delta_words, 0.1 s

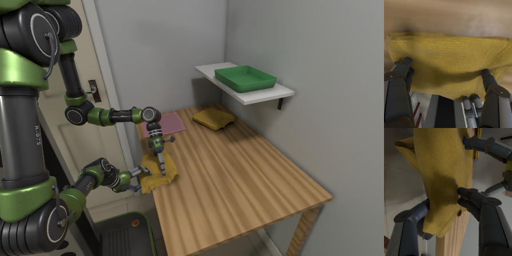R -230 670 664, 71 41 58, 32 -91 26, 36, tips 0 -28 145, 12 26 147, -12 26 147. L -175 654 750, 0 100 0, 33 0 -94, 126, tips 0 75 145, 12 -74 146, -12 -74 147. Base. Camera 1457, -2 52 85, 100 3 0

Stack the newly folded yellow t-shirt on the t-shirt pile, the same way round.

R left 1 up 5 near 1 close 10t500505500i500494500m500494500 L down 1 tipaway 0t500499500i500500500m500501499
